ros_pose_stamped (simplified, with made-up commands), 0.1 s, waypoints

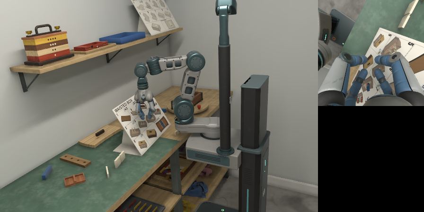R 395 168 200, 1 0 -100, 98 -21 1, 33, tips 0 -26 157, 26 0 157, 0 26 157, -26 0 158. Base. Camera -485 1410 817, 50 -79 -35, -86 -51 -9
pose: {position: {x: 0.3948, y: 0.1677, z: 0.2002}, orientation: {x: 0.779, y: 0.627, z: 0.001, w: 0.003}}
gripper: {position: 0.0328}
thumb: {thumb_x: 0.0000, thumb_y: -0.0260, thumb_z: 0.1575}
index: {index_x: 0.0259, index_y: 0.0000, index_z: 0.1574}
middle: {middle_x: 0.0000, middle_y: 0.0258, middle_z: 0.1574}
ring: {ring_x: -0.0261, ring_y: 0.0000, ring_z: 0.1576}
base: {forward: 0.0000, left: 0.0000, turn_left: 0.000}

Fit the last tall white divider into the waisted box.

pose: {position: {x: 0.3935, y: 0.2832, z: 0.1918}, orientation: {x: 0.829, y: 0.559, z: 0.004, w: -0.001}}
thumb: {thumb_x: 0.0000, thumb_y: -0.0252, thumb_z: 0.1575}
index: {index_x: 0.0264, index_y: 0.0000, index_z: 0.1578}
middle: {middle_x: 0.0000, middle_y: 0.0262, middle_z: 0.1576}
ring: {ring_x: -0.0263, ring_y: 0.0000, ring_z: 0.1581}
